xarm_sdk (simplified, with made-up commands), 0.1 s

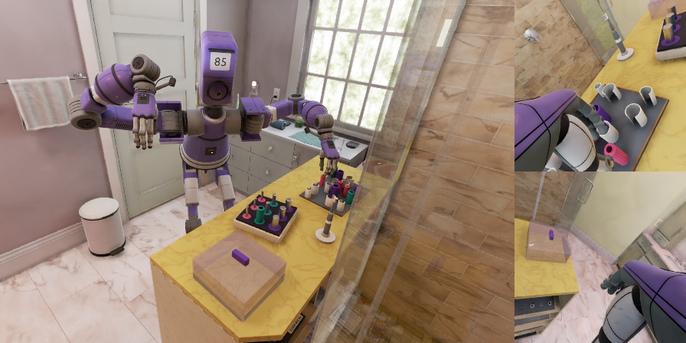R 419 -251 289, 0 0 -100, 99 -14 0, 96, tips 15 -12 123, 21 106 124, 4 106 125, -13 107 122. L 370 464 85, 0 0 -100, -100 -3 0, 30, tips 15 -24 125, 24 -69 126, 6 -69 125, -10 -40 66. Base. Camera 1283 -199 621, -83 31 -47, 30 95 8
right.set_servo_cartesian([419.3, -251.3, 288.9, 180.0, 0.2, 82.1])
right.set_gripper_position(850)
right.move_thumb(15.0, -12.0, 123.1)
right.move_index(21.1, 105.6, 124.2)
right.move_middle(3.9, 106.3, 125.3)
right.move_ring(-12.5, 106.7, 121.6)
left.set_servo_cartesian([369.8, 464.2, 85.0, -180.0, -0.2, -88.4])
left.set_gripper_position(263)
left.move_thumb(14.6, -24.1, 124.6)
left.move_index(23.5, -68.8, 125.7)
left.move_middle(6.1, -68.9, 125.2)
left.move_ring(-10.0, -40.0, 65.7)
base.move(0.0, 0.0, 0.0)

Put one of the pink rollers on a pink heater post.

right.set_servo_cartesian([419.3, -251.1, 288.8, 180.0, 0.2, 82.1])
left.set_servo_cartesian([370.2, 463.3, 78.0, -180.1, -0.1, -88.4])
left.move_thumb(14.6, -24.7, 124.6)
left.move_index(23.5, -68.3, 125.7)
left.move_middle(6.1, -68.1, 125.2)
left.move_ring(-10.0, -40.1, 65.5)
